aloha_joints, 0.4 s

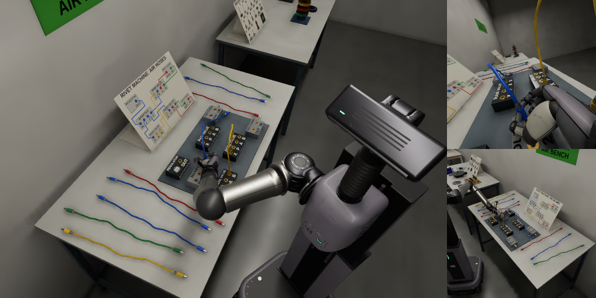R joints 90 9 -45 113 103 18 80, 145 -571 70, 7 -88 -47, -100 -6 -3, 2, tips 14 28 90, 16 47 91, 6 38 52, -8 37 46. Torso joints 831. Base. Camera 606 153 1118, -40 -51 -76, -81 58 4
[1.578, 0.149, -0.782, 1.968, 1.800, 0.316, 1.400, 0.03, 0.014, 0.028, 0.090, 0.016, 0.047, 0.091, 0.006, 0.038, 0.052, -0.008, 0.037, 0.046, 0.831, 0.000, 0.000, 0.000]

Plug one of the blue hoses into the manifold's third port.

[1.554, 0.132, -0.778, 1.979, 1.789, 0.302, 1.440, 0.00, 0.017, 0.040, 0.084, 0.018, 0.036, 0.084, 0.006, 0.038, 0.052, -0.009, 0.036, 0.047, 0.831, 0.000, 0.000, 0.000]
